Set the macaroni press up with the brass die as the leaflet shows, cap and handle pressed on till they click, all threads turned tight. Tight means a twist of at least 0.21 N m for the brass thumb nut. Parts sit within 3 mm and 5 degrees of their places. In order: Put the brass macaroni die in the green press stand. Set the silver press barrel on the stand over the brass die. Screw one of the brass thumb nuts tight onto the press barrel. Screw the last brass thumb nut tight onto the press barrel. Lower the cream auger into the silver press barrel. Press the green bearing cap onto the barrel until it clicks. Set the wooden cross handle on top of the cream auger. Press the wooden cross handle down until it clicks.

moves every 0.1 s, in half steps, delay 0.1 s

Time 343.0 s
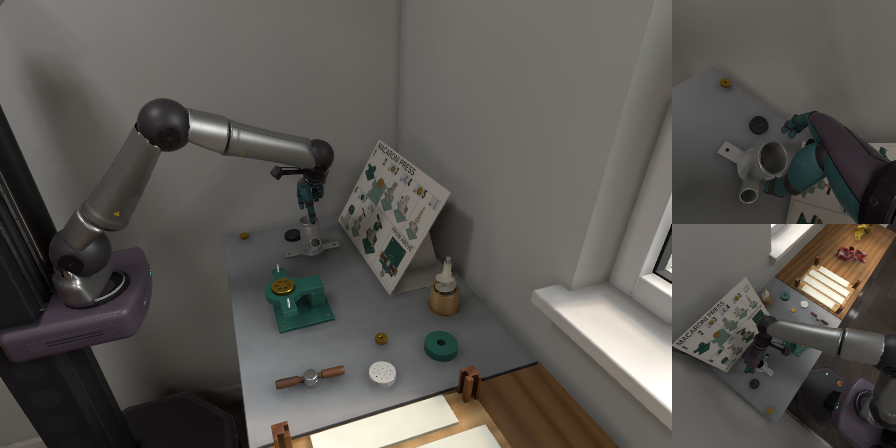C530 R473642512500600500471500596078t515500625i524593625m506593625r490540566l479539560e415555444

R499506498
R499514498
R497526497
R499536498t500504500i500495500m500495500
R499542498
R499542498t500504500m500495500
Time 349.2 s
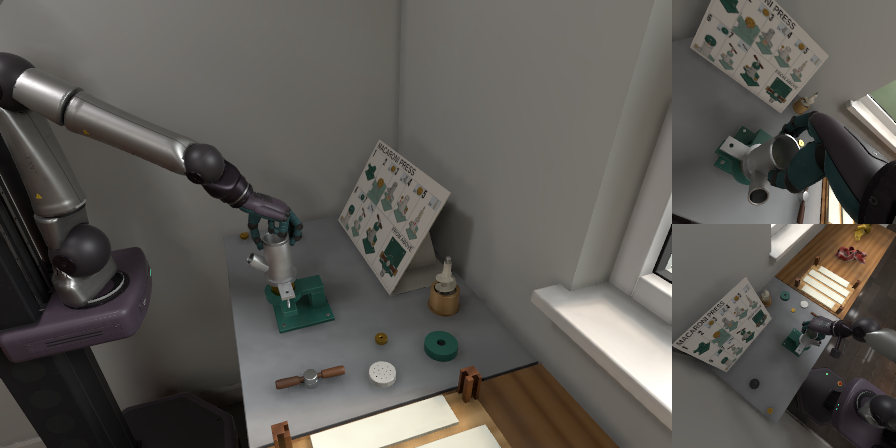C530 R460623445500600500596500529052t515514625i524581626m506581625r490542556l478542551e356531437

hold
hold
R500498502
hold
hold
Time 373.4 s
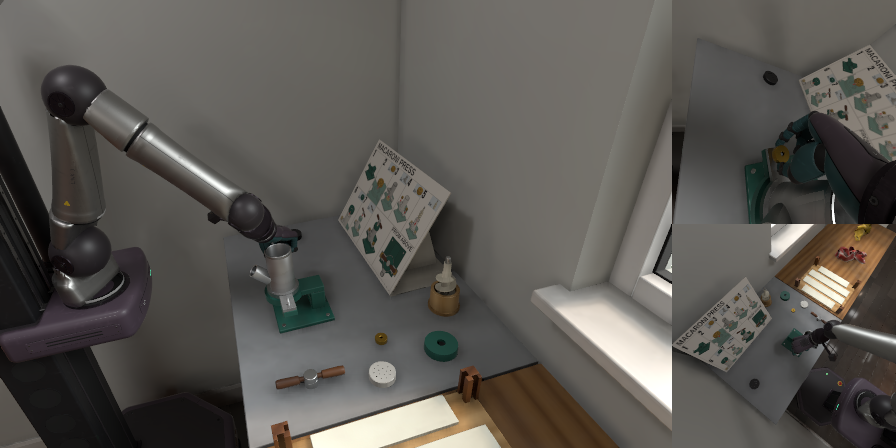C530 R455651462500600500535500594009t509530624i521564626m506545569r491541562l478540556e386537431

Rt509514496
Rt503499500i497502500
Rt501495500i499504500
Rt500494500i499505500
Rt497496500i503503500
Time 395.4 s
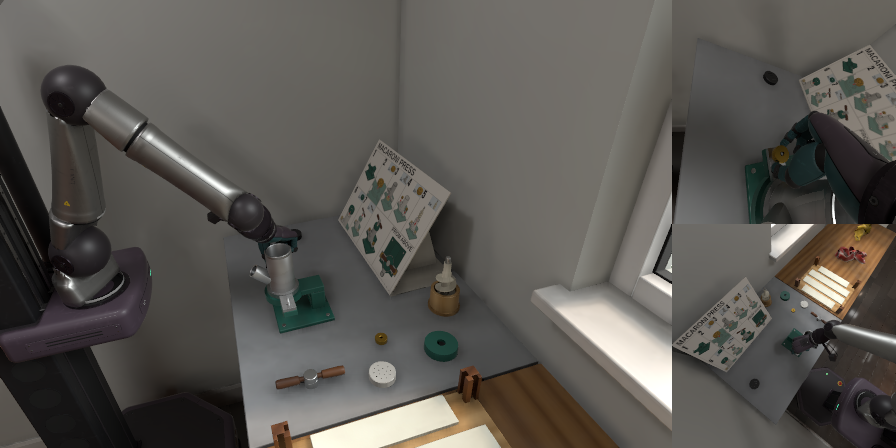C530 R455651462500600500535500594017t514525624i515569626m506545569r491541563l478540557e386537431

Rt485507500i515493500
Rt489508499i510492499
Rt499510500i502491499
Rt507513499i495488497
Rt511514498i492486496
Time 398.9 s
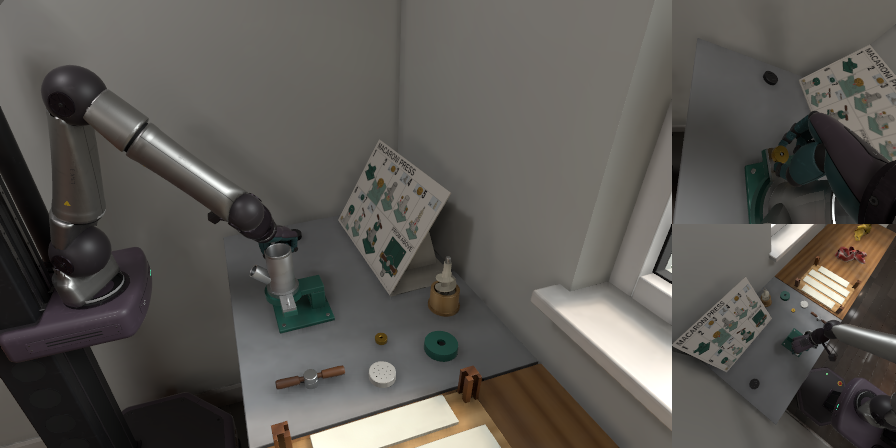C530 R455651462500600500535500594012t513528625i515565626m506545569r491541563l478540557e386537431

Rt501495500i500505500
Rt498497499i502503499
Rt492499500i508500500
Rt486504500i513496500
Rt485508500i514493500
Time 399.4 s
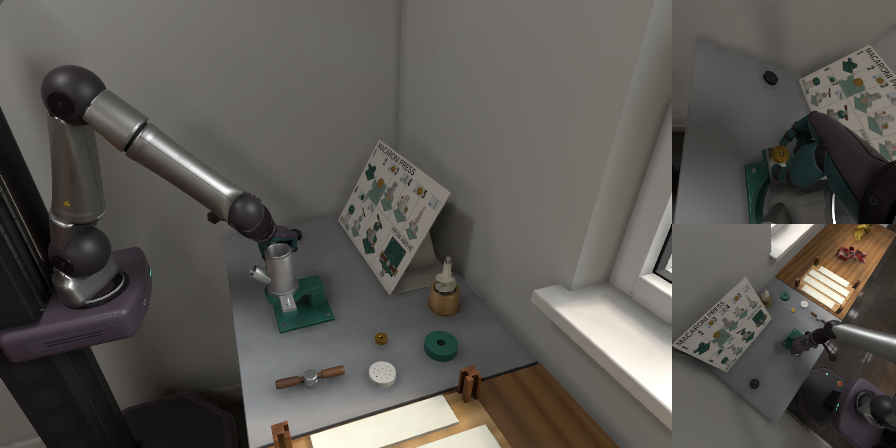C530 R455651462500600500535500594018t509524624i520569626m506545569r491541563l478540557e386537431

Rt491509500i509492500
Rt500511500i500490499
Rt509513499i494487497
Rt511514498i492486496
Rt512508499i494490497
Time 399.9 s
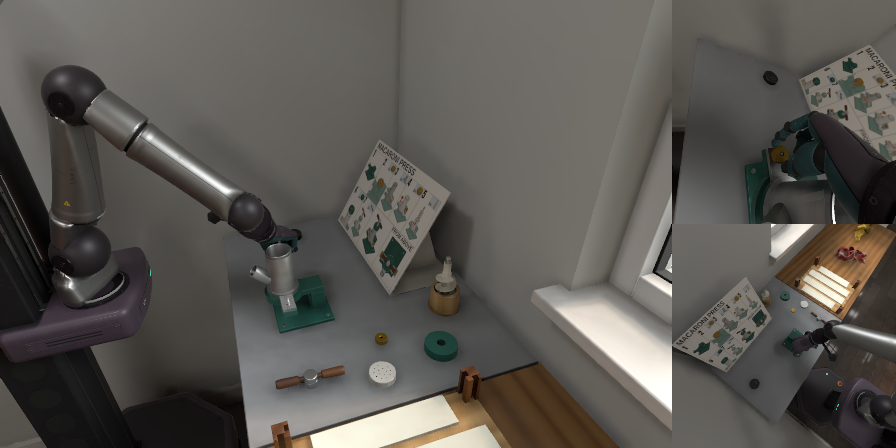C530 R455651462500600500535500594002t500535625i529559626m506545569r491541563l478540557e386537431

hold
Rt512508498i494490496
Rt512509497i493490495
Rt514509497i493490495
Ri493489495
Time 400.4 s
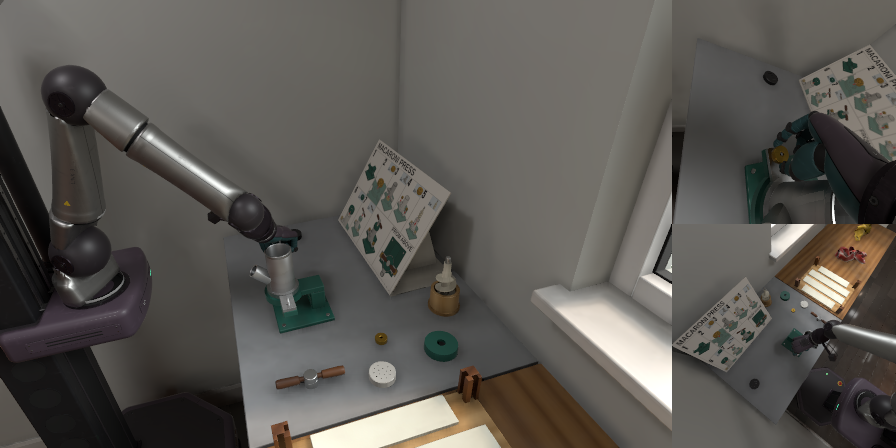C530 R455651462500600500535500594006t503532624i526561626m506545569r491541563l478540557e386537431

Rt513512496i494488496
Rt511514496
Rt508514495i498487496
Rt502498500i498502500
Rt500495500i499505500
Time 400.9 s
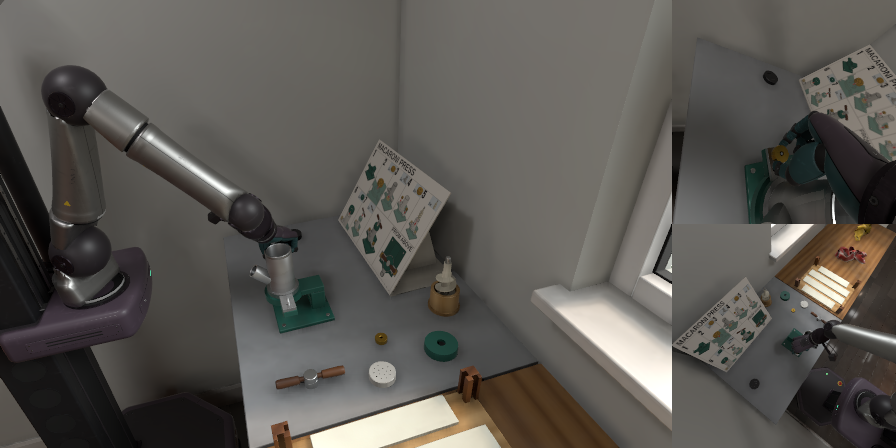C530 R455651462500600500535500594011t515529624i515565626m506545569r491541563l478540557e386537431

Rt499495500i501505500
Rt494497500i506502500
Rt488501500i512498500
Rt484506500i514493500
Rt488509500i511492500
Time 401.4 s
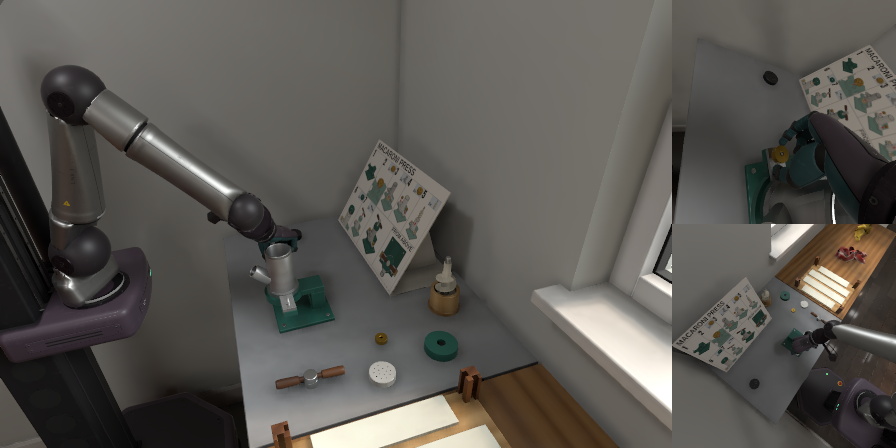C530 R455651462500600500535500594017t506525625i524569626m506545569r491541563l478540557e386537431

Rt497510499i504491499
Rt506513499i496488498
Rt511514498i493486496
Rt512508500i494490497
Rt511507499
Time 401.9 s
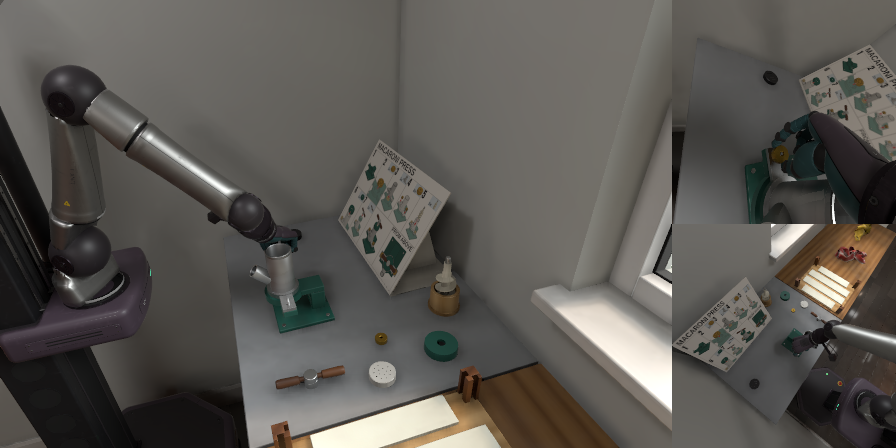C530 R455651462500600500535500594001t500536624i529558626m506545569r491541563l478540557e386537431

Rt512507499i494491497
Rt512508498i493491496
Rt512508497i492491495
Rt513510496i493490495
Rt512511496i494489496
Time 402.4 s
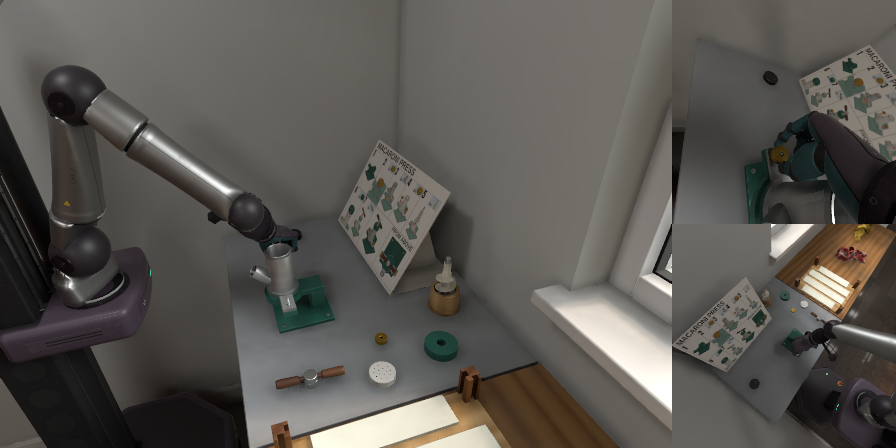C530 R455651462500600500535500594007t506531624i523562626m506545569r491541563l478540557e386537431

Rt511513496i495488496
Rt510513496
Rt503498500i497502500
Rt501496500i499504500
Rt500495500i500505500
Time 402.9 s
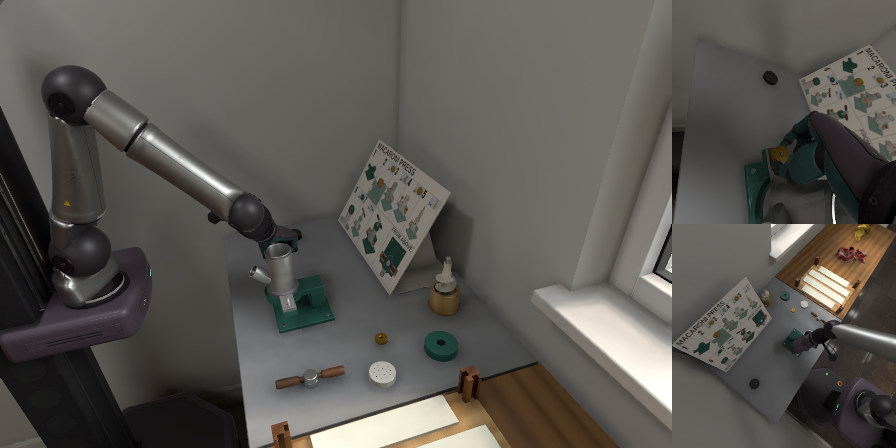C530 R455651462500600500535500594012t514528624i515566626m506545569r491541563l478540557e386537431

Rt497496500i504504500
Rt490500500i509500500
Rt485505500i514495500
Rt485508500i513492500
Rt493509499i507492499
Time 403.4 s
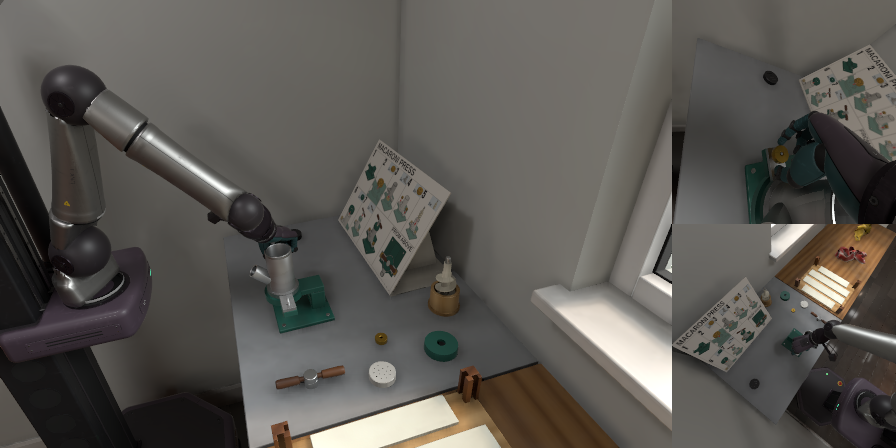C530 R455651462500600500535500594014t503526625i527567626m506545569r491541563l478540557e386537431

Rt503511499i499490498
Rt510513499i494487497
Rt511512498i493487496
Rt511507499i494491497
Rt511507499
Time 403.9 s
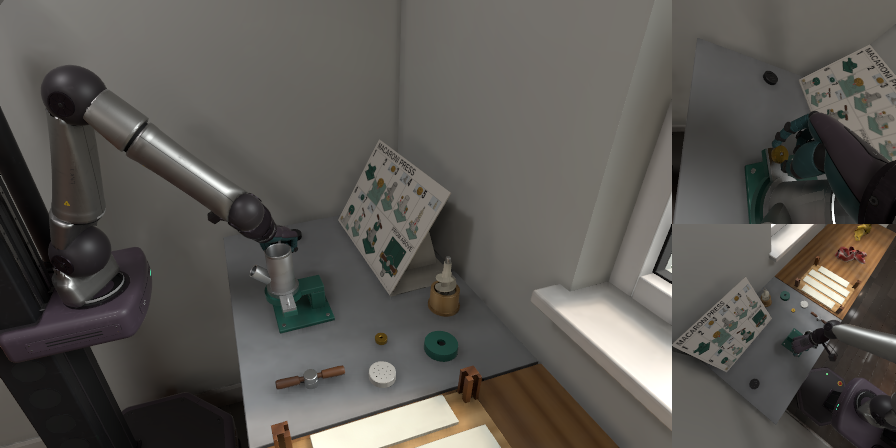C530 R455650462500600500535500594001t501535624i529559625m506545569r491541563l478540557e386537431

Rt512507498i494491496
Rt513508498i494491496
Rt513509497i493491496
Rt513511497i493490496
Rt512512496i494489496
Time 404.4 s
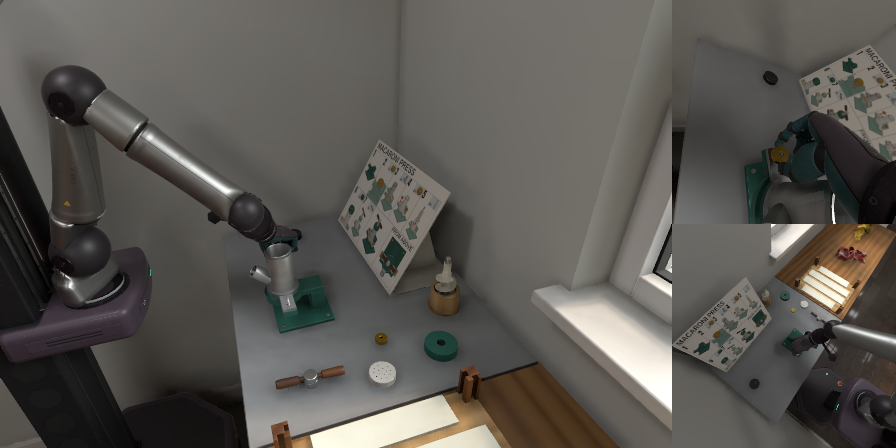C530 R455651462500600500535500594008t507530624i522563626m506545569r491541563l478540557e386537431

Rt511513496i496487496
Ri498487496
Rt503497500i498503500
Rt501495500i500505500
Rt499495500i502505500
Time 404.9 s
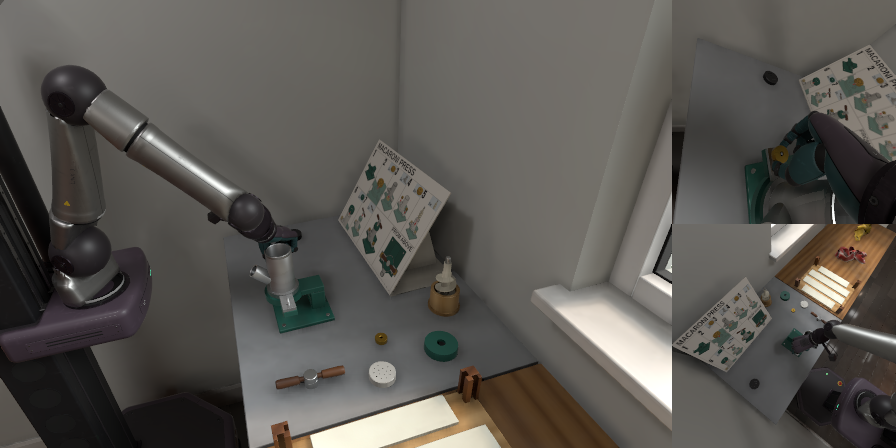C530 R455651462500600500535500594013t515527624i515566626m506545569r491541563l478540557e386537431

Rt493498500i507502500
Rt486503500i512497500
Rt484507500i514493500
Rt489509500i510492500
Rt499510499i502491499
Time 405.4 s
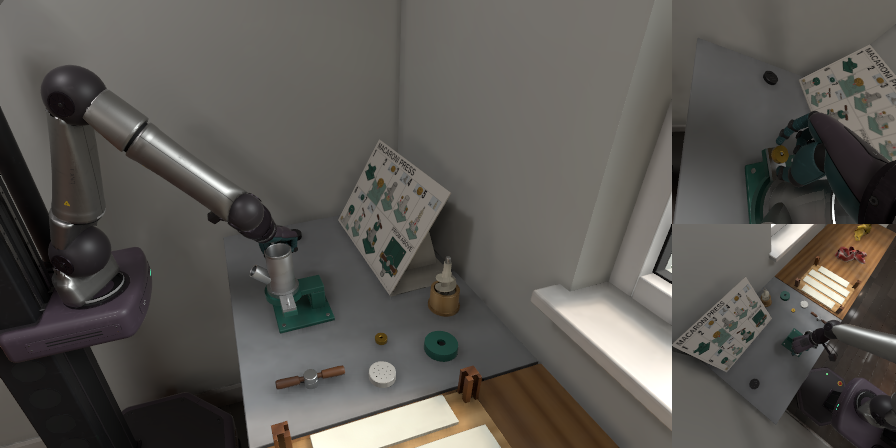C530 R455651462500600500535500594014t502526625i527567626m506545569r491541563l478540557e386537431

Rt508513498i495488497
Rt511514498i492486496
Rt512508499i494490497
hold
Rt512508498i495490496
